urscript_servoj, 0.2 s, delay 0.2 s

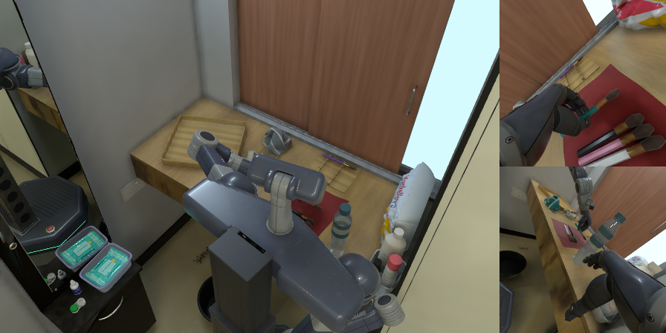R joints 25 -24 19 141 68 -108 -68, 248 -151 902, 18 25 -95, 54 78 31, 96, tips 15 -12 123, 21 106 124, 4 106 125, -13 107 122, -28 104 102. L joints 65 87 -118 118 25 -52 84, 461 233 858, 10 0 -99, -99 -2 -10, 8, tips 16 -36 124, 21 -60 125, 4 -58 125, -13 -56 122, -28 -57 110. Torso joints 552. Base. Camera -515 -427 2235, 50 49 -72, 69 -73 -1
servoj([0.4320, -0.4153, 0.3237, 2.4592, 1.1805, -1.8822, -1.1851]) # right
rq_move(0) # right
set_thumb([0.015, -0.012, 0.123]) # right
set_index([0.021, 0.106, 0.124]) # right
set_middle([0.004, 0.106, 0.125]) # right
set_ring([-0.013, 0.107, 0.122]) # right
set_little([-0.028, 0.104, 0.102]) # right
servoj([1.1330, 1.5135, -2.0657, 2.0587, 0.4404, -0.9116, 1.4654]) # left
rq_move(233) # left
set_thumb([0.016, -0.036, 0.124]) # left
set_index([0.021, -0.060, 0.125]) # left
set_middle([0.004, -0.058, 0.125]) # left
set_ring([-0.013, -0.056, 0.122]) # left
set_little([-0.028, -0.057, 0.110]) # left
set_torso([0.552])
set_base([0.000, 0.000, 0.0000])

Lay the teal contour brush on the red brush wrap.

servoj([0.4309, -0.4223, 0.3204, 2.4529, 1.1753, -1.8724, -1.1958]) # right
servoj([1.2011, 1.4733, -2.1363, 2.1613, 0.3607, -0.9597, 1.4871]) # left
rq_move(255) # left
set_thumb([0.015, -0.047, 0.121]) # left
set_index([0.021, -0.055, 0.124]) # left
set_middle([0.004, -0.055, 0.123]) # left
set_ring([-0.012, -0.054, 0.121]) # left
set_torso([0.555])
set_base([0.000, 0.000, -0.0001])
